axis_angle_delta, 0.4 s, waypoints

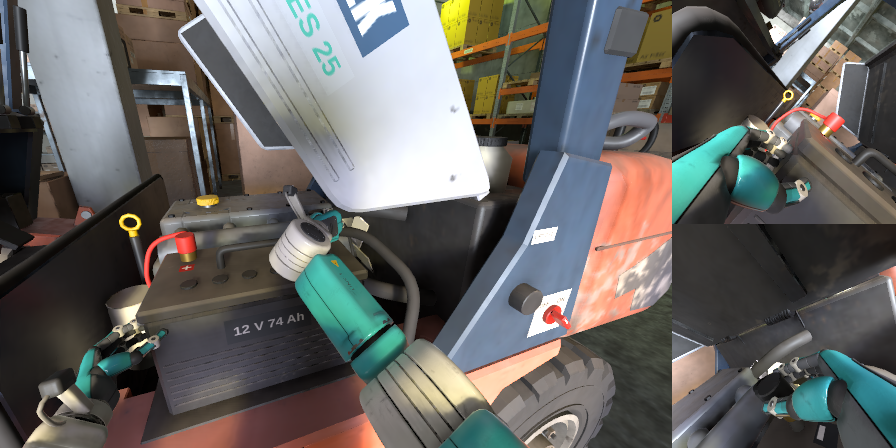R 618 -157 236, 98 10 -16, 11 -99 5, 22, tips 6 18 84, 15 49 85, 1 50 86, -8 70 80, -18 68 68. L 500 93 150, 67 -74 9, -74 -67 1, 27, tips 10 -13 82, 14 -49 82, 3 -52 83, -8 -50 81, -18 -46 72. Head -20 20. Camera 166 -30 392, 88 -32 -35, -34 -94 0

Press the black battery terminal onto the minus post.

right position: -0.1 -0.1 0.1; rotation: -0.19 -0.86 0.48 0.1; gripper: 0.7; thumb: 0.4 3.0 -1.1; index: -0.1 -1.5 -0.3; middle: 0.1 -1.5 -0.4; ring: 0.0 0.0 0.0; little: 0.0 0.1 -0.1
left position: 0.0 -0.1 0.0; rotation: -0.46 0.15 -0.87 0.2; gripper: 1.2; thumb: 0.0 -0.7 -0.2; index: 0.0 0.4 0.0; middle: 0.0 0.4 0.0; ring: 0.0 0.3 -0.1; little: 0.0 0.0 0.0
head: 0.0 0.1
